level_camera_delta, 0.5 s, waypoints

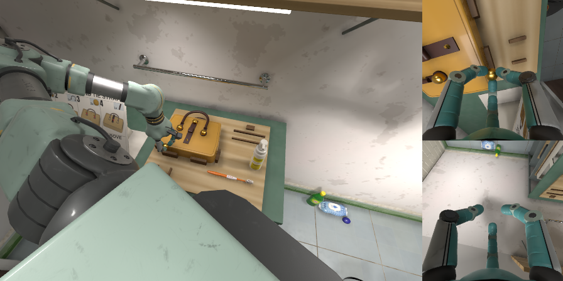R 527 270 62, 31 79 53, -76 -13 63, 38, tips 0 -27 147, 23 13 146, -23 13 146. L -185 595 425, 0 100 0, -1 0 -100, 18, tips 0 15 146, 16 -9 146, -15 -9 146. Base. Head 42 53. Camera 695, 0 80 60, 100 0 0

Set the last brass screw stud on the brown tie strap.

R500500500500500500499t500500500i500500500m501501500 L581473542499405500485t500495498i491503496m508505496 B500500500 E499500
